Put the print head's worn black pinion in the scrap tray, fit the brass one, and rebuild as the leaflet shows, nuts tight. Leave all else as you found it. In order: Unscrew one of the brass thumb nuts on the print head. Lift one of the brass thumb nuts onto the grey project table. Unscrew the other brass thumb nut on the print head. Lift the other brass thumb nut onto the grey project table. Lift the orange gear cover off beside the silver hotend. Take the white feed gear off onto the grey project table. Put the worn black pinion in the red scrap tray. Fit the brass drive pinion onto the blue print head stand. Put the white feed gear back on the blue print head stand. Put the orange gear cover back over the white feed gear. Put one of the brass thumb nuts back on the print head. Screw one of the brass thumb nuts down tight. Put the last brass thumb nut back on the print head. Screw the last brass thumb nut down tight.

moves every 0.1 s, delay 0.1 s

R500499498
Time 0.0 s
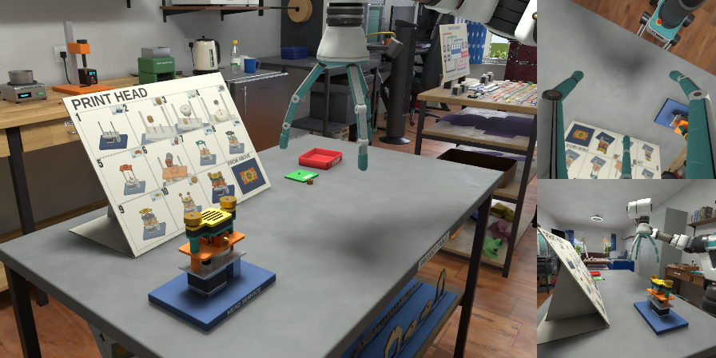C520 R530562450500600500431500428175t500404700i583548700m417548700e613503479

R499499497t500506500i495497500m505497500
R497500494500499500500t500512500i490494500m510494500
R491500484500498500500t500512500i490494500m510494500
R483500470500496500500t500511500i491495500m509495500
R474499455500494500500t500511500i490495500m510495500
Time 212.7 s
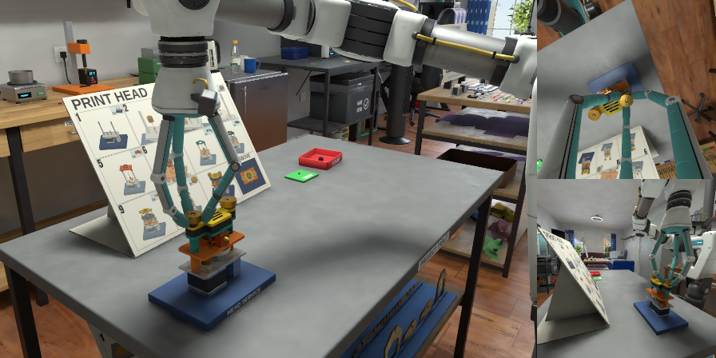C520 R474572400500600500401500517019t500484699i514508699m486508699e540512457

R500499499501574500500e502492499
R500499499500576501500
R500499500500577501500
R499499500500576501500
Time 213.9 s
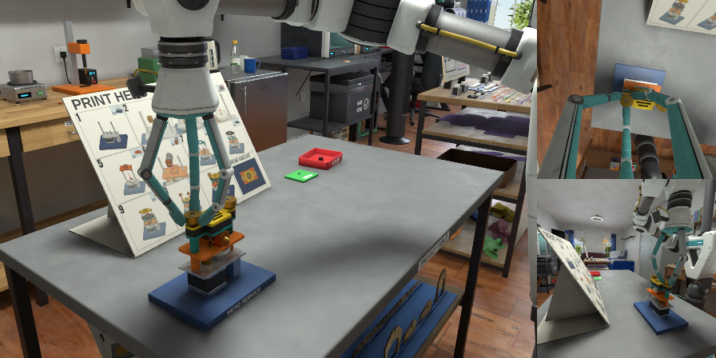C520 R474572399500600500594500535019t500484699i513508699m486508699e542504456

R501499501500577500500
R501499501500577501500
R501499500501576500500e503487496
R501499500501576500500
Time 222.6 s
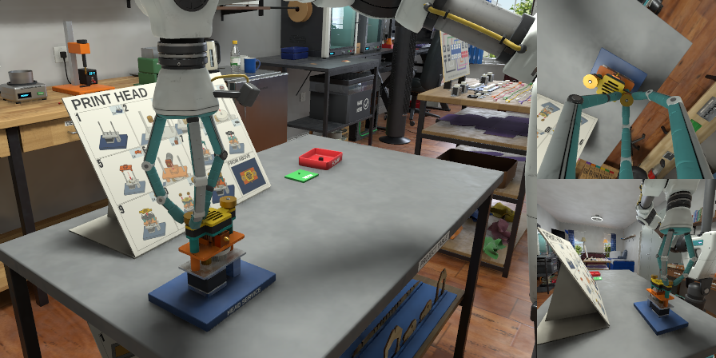C520 R474573400500600500440500420019t500484698i514510699m487506699e545494453

hold
Rt500507498i490494496m511496496
R501499499500495500500t500499500i500500501m500500501
R501499499500474500500i501500500m499500500
R501499499500450500500t500499500i501500500m499501500
R500500499500433500500t500498500i502500499m499501499
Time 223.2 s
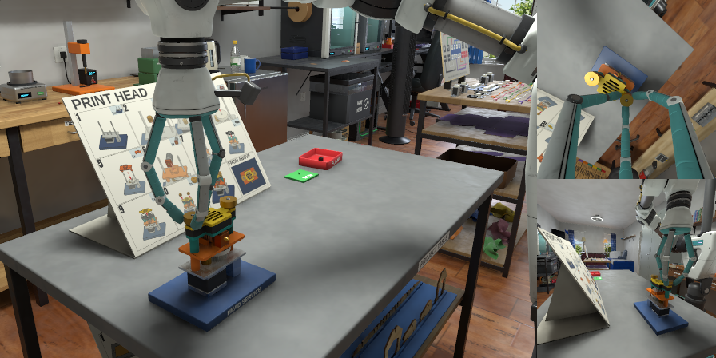C520 R474572400500600500461500408023t500482699i515511699m484506700e544495454

R500499499500427500500t500497500i502501500m499502500
R500499499500425500500t500499500i502501500
R501499499501424500500m498502500
R501499499500424500500t500499500i502500500m497503500
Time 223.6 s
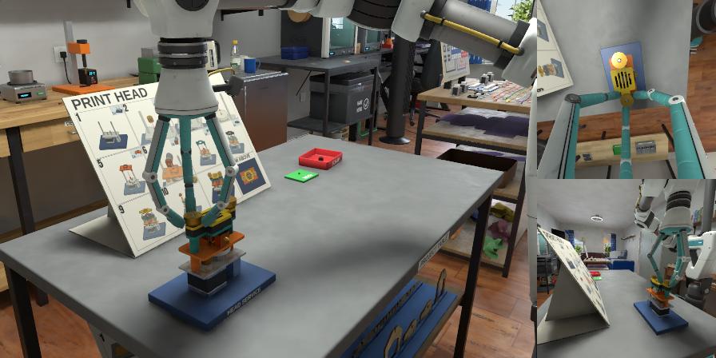C520 R474572400500600500544500410027t500480699i517512699m483508699e543500455

R501499499500424500500
R500499499500424500500t500498501
R500499499500424500500
R500500498500424500500
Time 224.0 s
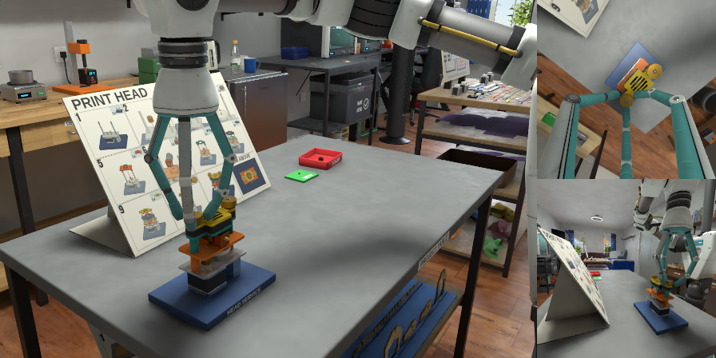C520 R474572400500600500597500478031t500478699i519512699m480511699e542504456

R501499498500424500500
R501500499500424500500
R501499499500424500500
R501499499500424500500
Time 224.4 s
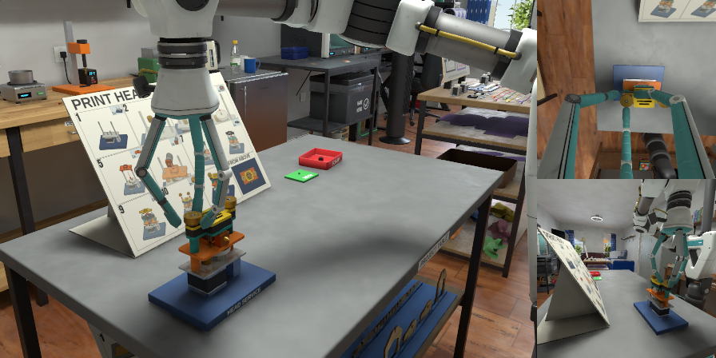C520 R474572400501600500579500561031t500478700i519512699m480511699e541507457

R501499499500424500500
R500499499500424500500
R501499499500424500500
R501499499500424500500
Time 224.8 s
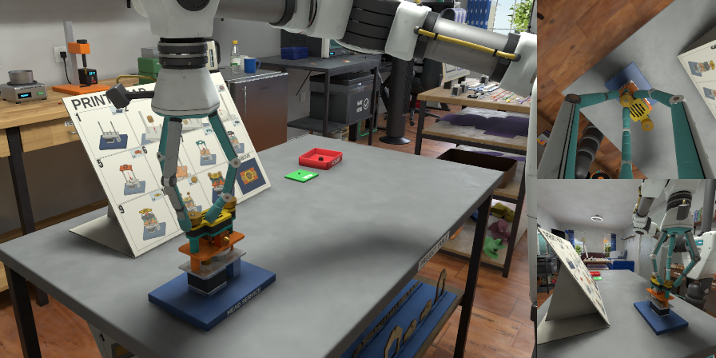C520 R474572400500600500502500600031t500478700i519512699m480511699e541509457

R501499499500424500500
R500499499500424500500
R500499499500424500500
R500500499500424499500
